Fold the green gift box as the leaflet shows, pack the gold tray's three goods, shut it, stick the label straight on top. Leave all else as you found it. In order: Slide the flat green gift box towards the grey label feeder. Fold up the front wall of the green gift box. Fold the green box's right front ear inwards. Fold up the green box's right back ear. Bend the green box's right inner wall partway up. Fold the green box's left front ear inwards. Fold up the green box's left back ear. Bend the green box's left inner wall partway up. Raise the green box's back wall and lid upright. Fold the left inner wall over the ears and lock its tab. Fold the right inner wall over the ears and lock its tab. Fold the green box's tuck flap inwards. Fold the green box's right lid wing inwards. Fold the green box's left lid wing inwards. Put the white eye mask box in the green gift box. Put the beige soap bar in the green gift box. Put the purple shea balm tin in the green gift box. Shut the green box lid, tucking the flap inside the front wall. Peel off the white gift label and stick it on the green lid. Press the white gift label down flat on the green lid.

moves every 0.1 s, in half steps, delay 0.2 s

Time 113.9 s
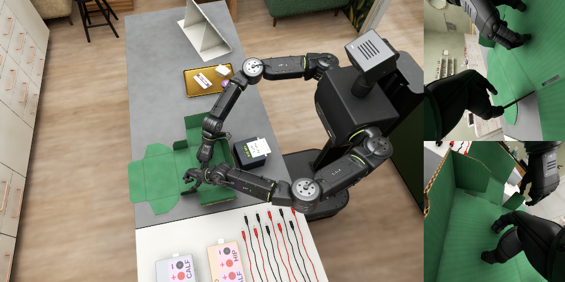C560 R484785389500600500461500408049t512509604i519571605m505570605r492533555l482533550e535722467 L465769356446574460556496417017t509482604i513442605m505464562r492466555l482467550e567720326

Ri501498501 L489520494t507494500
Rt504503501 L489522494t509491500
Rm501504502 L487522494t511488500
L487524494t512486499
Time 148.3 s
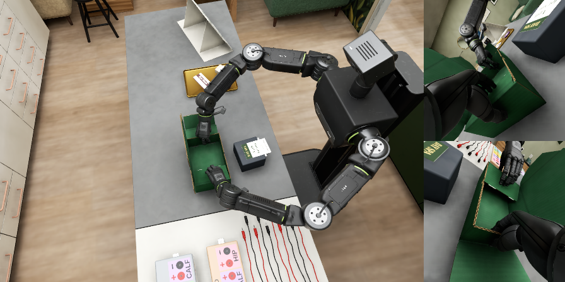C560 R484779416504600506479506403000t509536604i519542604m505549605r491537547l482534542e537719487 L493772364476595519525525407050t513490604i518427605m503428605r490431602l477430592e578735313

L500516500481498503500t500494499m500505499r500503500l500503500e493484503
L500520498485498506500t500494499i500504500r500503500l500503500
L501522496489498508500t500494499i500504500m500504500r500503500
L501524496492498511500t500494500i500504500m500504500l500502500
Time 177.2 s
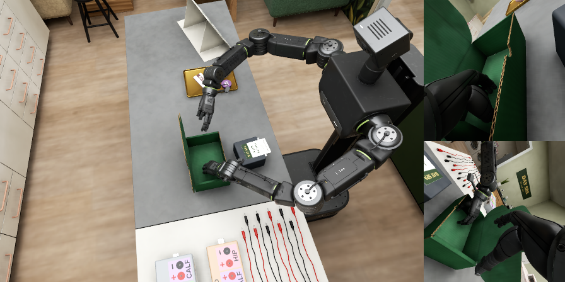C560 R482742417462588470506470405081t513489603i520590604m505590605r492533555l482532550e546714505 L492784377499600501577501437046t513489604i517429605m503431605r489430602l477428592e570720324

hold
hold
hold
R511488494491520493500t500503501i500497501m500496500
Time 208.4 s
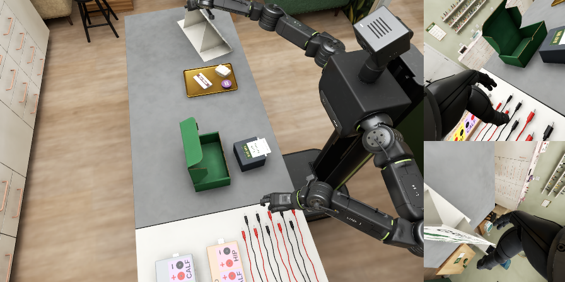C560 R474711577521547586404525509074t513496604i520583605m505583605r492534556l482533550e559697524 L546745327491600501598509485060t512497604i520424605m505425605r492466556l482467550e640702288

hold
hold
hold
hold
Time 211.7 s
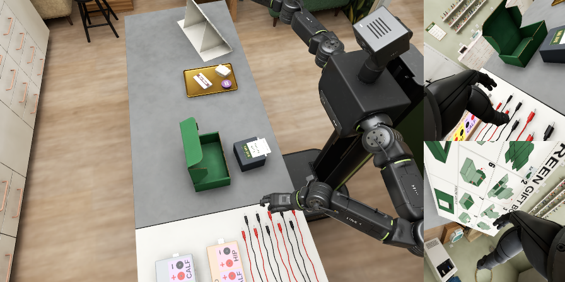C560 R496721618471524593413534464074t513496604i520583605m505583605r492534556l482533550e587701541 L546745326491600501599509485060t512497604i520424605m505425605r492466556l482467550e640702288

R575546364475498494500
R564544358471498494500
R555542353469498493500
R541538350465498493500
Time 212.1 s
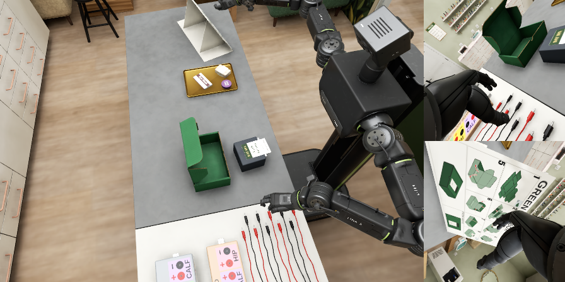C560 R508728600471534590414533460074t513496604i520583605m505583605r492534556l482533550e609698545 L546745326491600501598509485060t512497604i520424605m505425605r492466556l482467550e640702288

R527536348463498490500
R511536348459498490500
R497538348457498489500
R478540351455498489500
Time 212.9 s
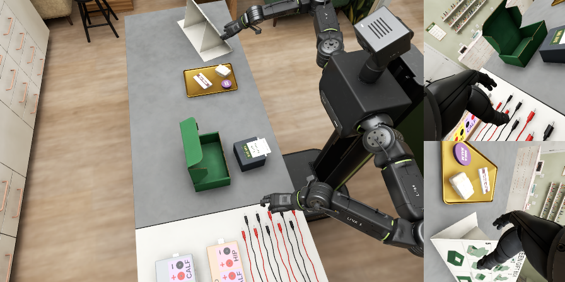C560 R512742552475569568417521448074t513496604i520583605m505583605r492534556l482533550e615696545 L546745326491600501598509485060t512497604i520424605m505425605r492466556l482467550e640702288

R411562391455498489500
R404568402455498489500
R398574412457498489500
R393578421459498492500e375532455
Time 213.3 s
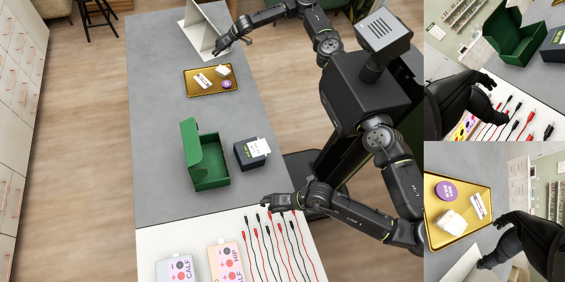C560 R501751532479585549419513443074t513496604i520583605m505583605r492534556l482533550e599699544 L546745326491600501598509485060t512497604i520424605m505425605r492466556l482467550e640702288

R389582429461498492500e373534442
R407568445468498495500
R438544466
hold
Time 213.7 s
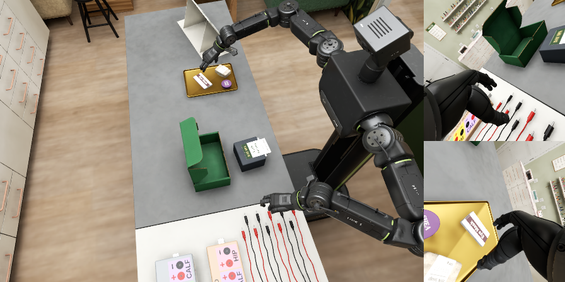C560 R484764518485595527420504440074t513496604i520583605m505583605r492534556l482533550e579705537 L546745326491600501598509485060t512497604i520424605m505425605r492466556l482467550e640702288

R492506497498500502500
hold
hold
hold
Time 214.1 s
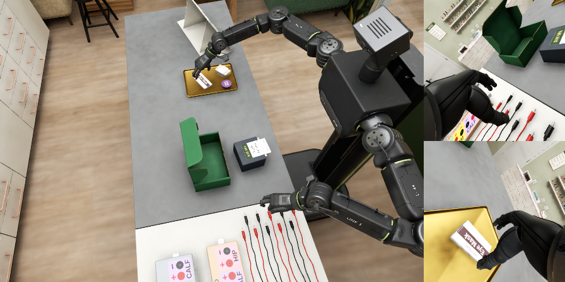C560 R476770514486597519420500440074t513496604i520583605m505583605r492534556l482533550e571707532 L546745326491600501598509485060t512497604i520424605m505425605r492466556l482467550e640702288

R502520500500502500500
R502542502502504502500
R504560503
R502566502
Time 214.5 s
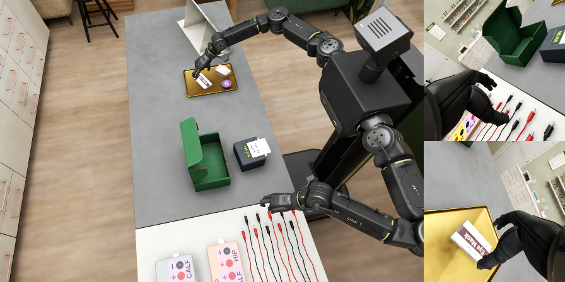C560 R476770514486597519420500440074t513496604i520583605m505583605r492534556l482533550e570708532 L546745326491600501598509485060t512497604i520424605m505425605r492466556l482467550e640702288

R502558500500502500500
R502546500
R502528500
hold
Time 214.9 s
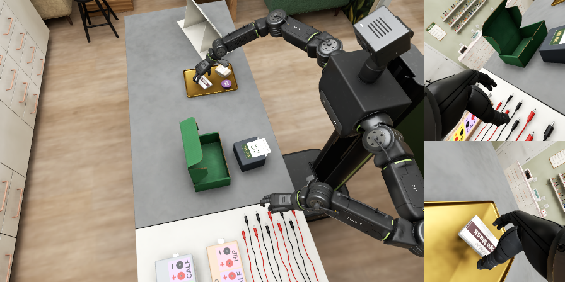C560 R476780514486597520419500441074t513496604i520583605m505583605r492534556l482533550e569711531 L546745326491600501598509485060t512497604i520424605m505425605r492466556l482467550e640702288

hold
Rt500503500i500497500m500498500
Rt500509500i500491500m500492500
Rt500512500i500488500m500488500
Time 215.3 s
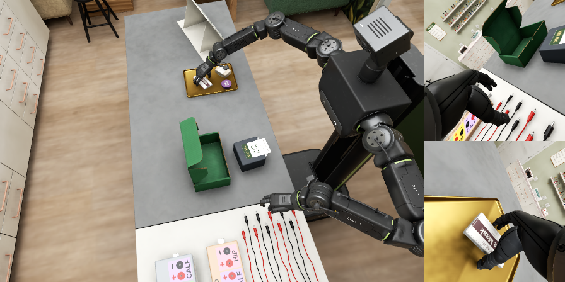C560 R476784514486597520419500441074t513496604i520583605m505583605r492534556l482533550e568712530 L546745326491600501598509485060t512497604i520424605m505425605r492466556l482467550e640702288

Rt500512500i500487500m500488500
Rt500502500i500498500m500499500
Rt500506500i500497500m500498499r500500499l501500499
Rt500512499i500496500m500496499r500500497l501500498
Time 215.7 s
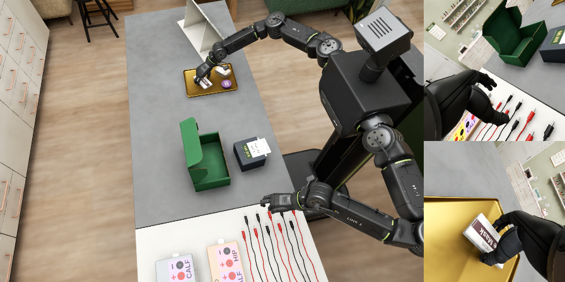C560 R476784514486597520419500441053t513507605i520572605m505572606r492534556l482533550e568712530 L546745326491600501598509485060t512497604i520424605m505425605r492466556l482467550e640702288

Rt501514499i500494500m500494499
Ri499493500l501500498
Rt501514499i499491500m500491499r500500498l501500498
Rr500500498
Rr500500498l500500498
hold
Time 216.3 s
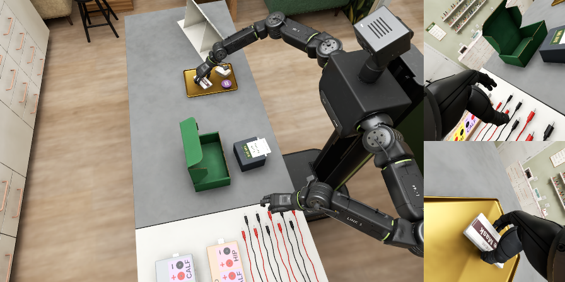C560 R476784514486597519419500441050t513509605i520571605m505571605r492534552l483533547e568712530 L546745326491600501598509485060t512497604i520424605m505425605r492466556l482467550e640702288

Rm500493499r500500498l500500498
hold
Rr500500498l500501498
hold
R502496500
R502474500t500514499r500501499l500501499
R502446498
R506416487500498500500
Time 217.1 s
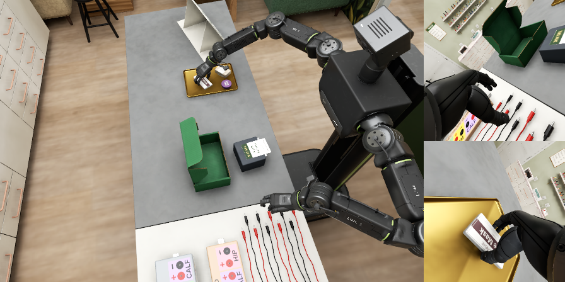C560 R476784514486597519419500441050t513509605i519571605m506571605r492533549l482534544e568712530 L546745326491600501598509485060t512497604i520424605m505425605r492466556l482467550e640702288

R511404469500494500500
R521416430500486500500i500493499r499501499
R528436393500478500500e503478505
R536454366500470500500e498484500
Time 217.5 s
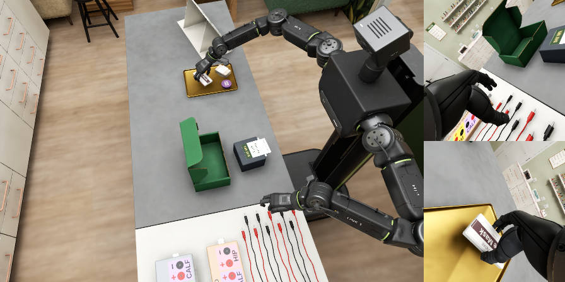C560 R477774513486597519420500441050t512508605i520571605m506571605r492534548l482535543e570709532 L546745326491600501598509485060t512497604i520424605m505425605r492466556l482467550e640702288

R543460353500464500500e489486494
R547460349500460500500e481488489
R551460348500458500500
R551458348498454500500
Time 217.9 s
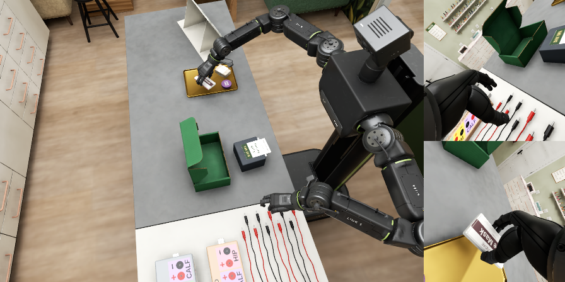C560 R481765494483597518429500430050t512508605i520571605m506571605r491535547l482535543e571706533 L546745326491600501599509485060t512497604i520424605m505425605r492466556l482467550e640702288

R549460348498450500500
R545460347498446500500
R540464344500444500500
R532472343500444500500
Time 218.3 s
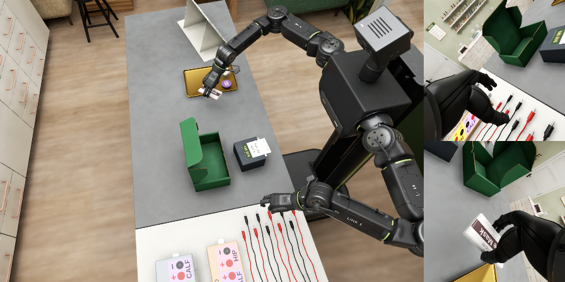C560 R488758470479597513447500415050t512508605i520571605m506571605r491535547l482535543e567705530 L546745326491600501598509485060t512497604i520424605m505425605r492466556l482467550e640702288

R522480342500446500500e423504422
R512492340498448498500e419506407
R502500339498452500500e417506392
R492510339498458500500t502515498m499493499r500501500
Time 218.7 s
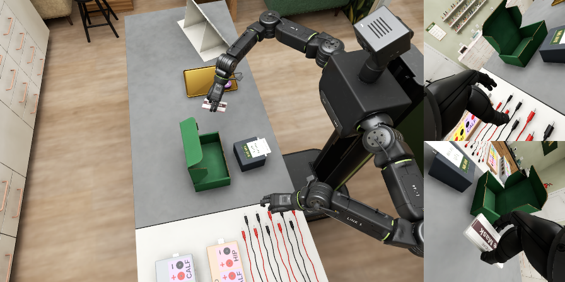C560 R493754446476597507475501403050t512508605i520571605m506571605r491535547l482535543e557705521 L546745326491600501598509485060t512497604i520424605m505425605r492466556l482467550e640702288

R484516340500464500500
R477522343500468500500
R473526344500470502500
R469530346498474502500
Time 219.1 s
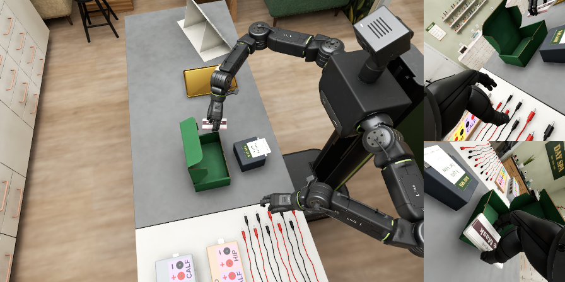C560 R492755420476597501499500400050t513509605i520571605m505571605r491536547l482535543e544707503 L546745326491600501598509485060t512497604i520424605m505425605r492466556l482467550e640702288

R470530354498476502500e475526334
R478524393e487516373
hold
hold
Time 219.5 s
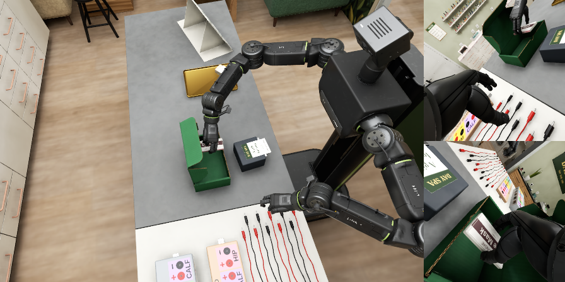C560 R487759395477597497515500401050t514509604i520571605m505571605r491536547l482535543e536711478 L546745326491600501598509485060t512497604i520424605m505425605r492466556l482467550e640702288

Rt500514499i500492500
hold
hold
hold
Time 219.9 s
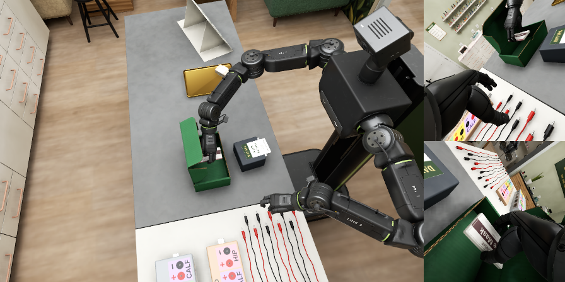C560 R486761387476597496519500402050t514509604i520571605m505571605r491536547l482535543e536712469 L546745326491600501598509485060t512497604i520424605m505425605r492466556l482467550e640701288

hold
R501498504
hold
R499498504
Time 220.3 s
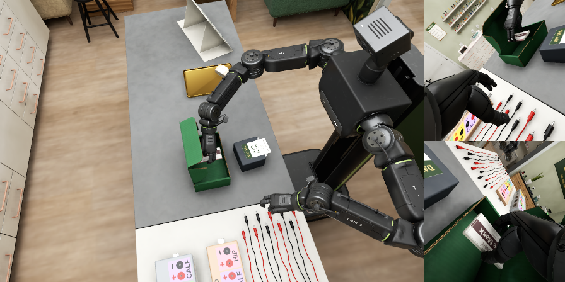C560 R486761387476597496518500402050t513508605i520571605m505571605r491536547l482535543e536712469 L546745326491600501598509485060t512497604i520424605m505425605r492466556l482467550e641701288

hold
hold
hold
R503524505500498500500
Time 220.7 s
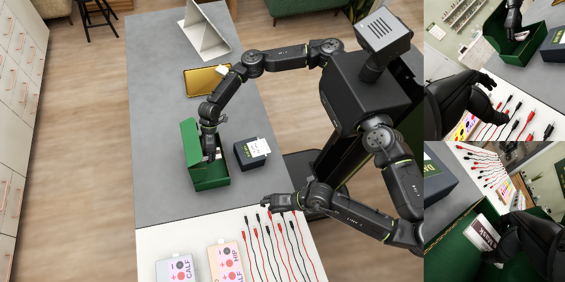C560 R486761387476597496518500402050t513508605i520571605m505571605r491536547l482535543e536712469 L546745326491600501598509485060t512497604i520424605m505425605r492466556l482467550e641701288

R503550505
R503574505
R502584502
R502582502
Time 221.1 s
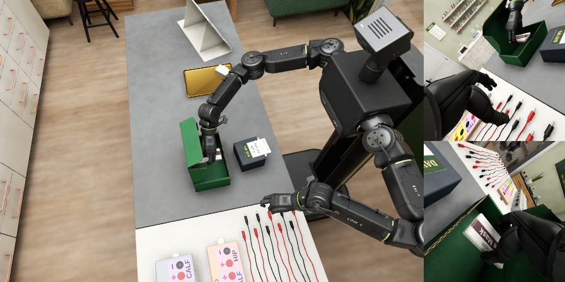C560 R486766388476597496519500402050t513508605i520571605m505571605r491536547l482535543e536714469 L546745326491600501598509485060t512497604i520424605m505425605r492466556l482467550e640701288

R502576502
R504562503
R503548505
hold
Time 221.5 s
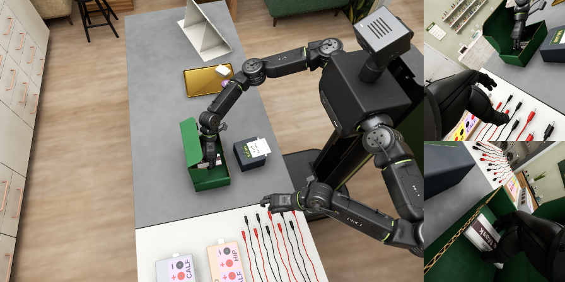C560 R485779388476597496519500402050t513508605i520571605m505571605r491536547l482535543e538721466 L546745326491600501598509485060t512497604i520424605m505425605r492466556l482467550e640701288

R502512502t500511499i499494500m500495500
Rt500504500i500498500m500498500
Rt500499500i500501500m500501500
Rt500499500i500501500m500501500
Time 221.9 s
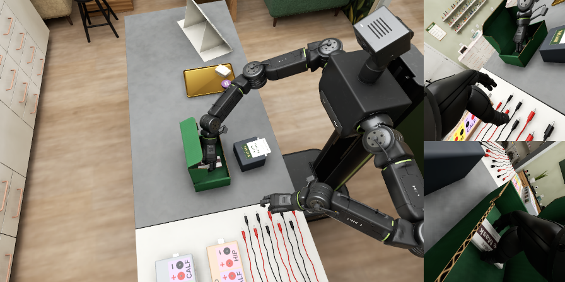C560 R486783388476597496519500402050t513508605i520571605m505571606r491536547l482535543e539725465 L546745326491600501598509485060t512497604i520424605m505425605r492466556l482467550e640701288

Rt500499500i500502500m500502500
Rt500498500i500502500m500502500
Rt500496500i500504500m500504500
Rm500503500r500500501l500500501
Ri500502500l500500502
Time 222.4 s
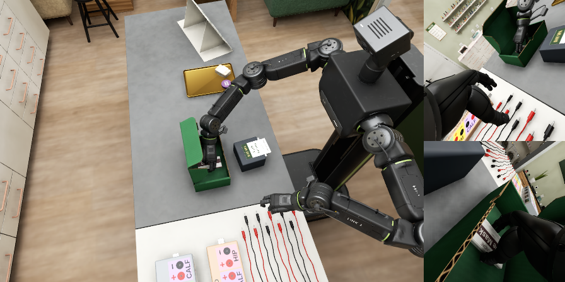C560 R485784388476597496519500402055t513506605i520573605m505573606r491536547l482535543e539725465 L546745326491600501598509485060t512497604i520424605m505425605r492466556l482467550e640701288

Rr500498505l500499502
Rr500499503l501498505
hold
Rr500500502l500500503
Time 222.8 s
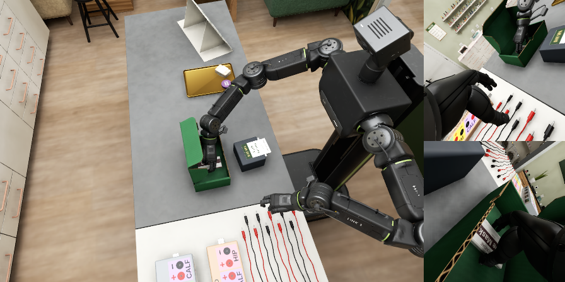C560 R485783388476597496519500402061t513502605i520576605m505576606r491535549l482534545e539725465 L546745326491600501598509485060t512497604i520424605m505425605r492466556l482467550e640702288

Rl500500502
hold
Rr500500502
hold
R502494502r500500502
R504470503e493480507
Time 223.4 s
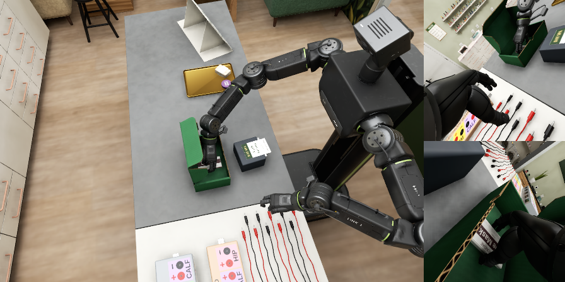C560 R485783388476597496519500402061t513502605i520576605m505576606r491534554l482533550e539725465 L546745326491600501598509485060t512497604i520424605m505425605r492466556l482467550e640702288

R506438503e489464519
R505402505e484444526
R506382513498504500500t500497500i500503500m500503500
R511388546494518497500t500491500i500509500m500509500
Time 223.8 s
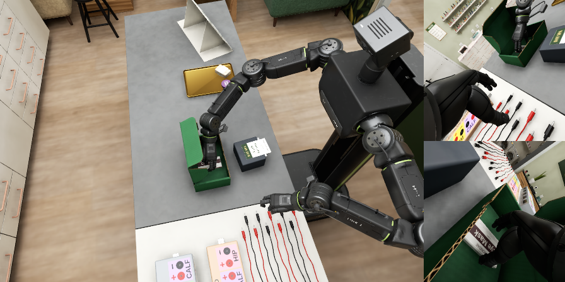C560 R486778388476597496519500402061t513502605i520576605m505576606r491534555l482533550e538722466 L546745326491600501598509485060t512497604i520424605m505425605r492466556l482467550e640702288

R520412584487536492500t500490499m500511500
R528440626482554487500t500493499 L501498504
R534462651478564485500i500503499e546476677
R536474665476570484500e564476678
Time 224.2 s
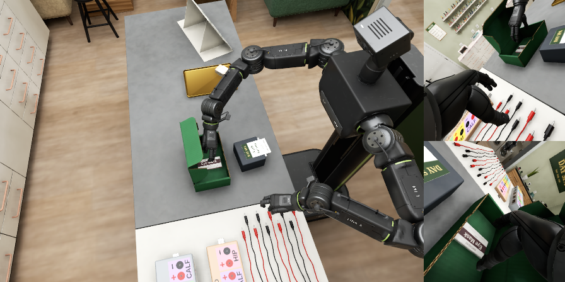C560 R487762395477597495508497400079t513493604i520585605m505586606r491534555l482533550e536713477 L546745326491600501598509485060t512497604i520424605m505425605r492466556l482467550e640702288

R537480669474574484500i500502500e581476670
R535484669472576484500
R533488671472576482500
R531492673472576482500
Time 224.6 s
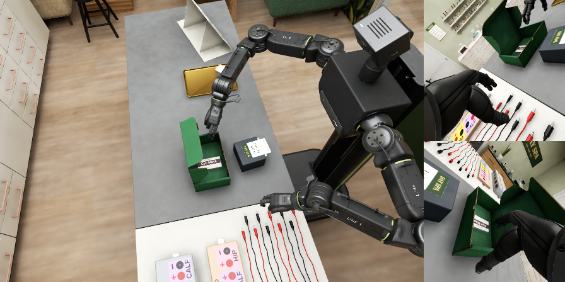C560 R492757420481598490470485406081t513491604i520588605m505588606r491534555l482533550e545709505 L546745326491600501598509485060t512497604i520424605m505425605r492466556l482467550e640702288

R528496674474578482500
R526500674474578482500
R524504674474578484500
R522508673474578484500
